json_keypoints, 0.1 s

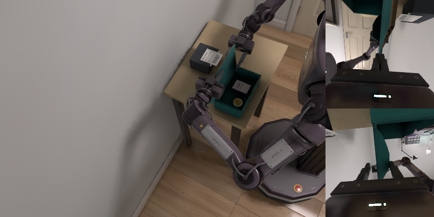R 415 -102 1005, 20 97 -17, -98 20 0, 56. L 444 6 1074, -21 -96 -18, 98 -21 0, 2. Base. Camera 271 695 2184, 28 -37 -88, -93 -33 -16
{"right": {"points": [391.5, -217.5, 1025.4, 452.3, -109.2, 1005.1, 377.9, -94.0, 1005.0]}, "left": {"points": [468.6, 120.9, 1095.7, 454.5, 3.1, 1074.3, 432.6, 7.9, 1074.3]}, "base": [0.0, 0.0, 0.000]}

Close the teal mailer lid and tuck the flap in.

{"right": {"points": [393.2, -213.4, 1026.2, 435.0, -101.4, 1005.4, 399.2, -94.0, 1005.4]}, "left": {"points": [468.0, 120.6, 1095.5, 453.0, 3.0, 1074.1, 433.5, 7.2, 1074.2]}, "base": [-0.1, 0.0, 0.000]}
